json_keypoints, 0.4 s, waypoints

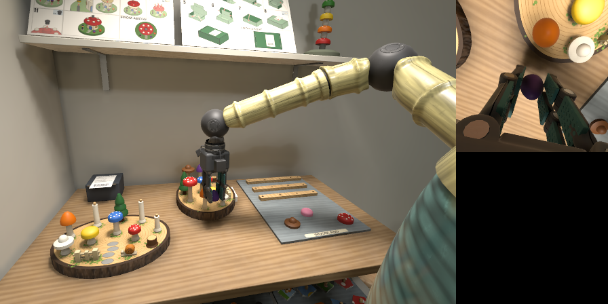R 752 -31 123, 0 0 -100, 4 -100 0, 31. Base. Camera 99 239 480, 86 -42 -29, -42 -90 4
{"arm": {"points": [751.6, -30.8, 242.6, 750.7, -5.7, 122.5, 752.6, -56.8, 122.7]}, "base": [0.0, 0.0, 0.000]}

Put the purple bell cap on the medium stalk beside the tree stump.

{"arm": {"points": [752.6, 93.1, 251.9, 752.5, 103.0, 131.9, 753.2, 83.0, 131.9]}, "base": [-0.1, 0.0, 0.000]}
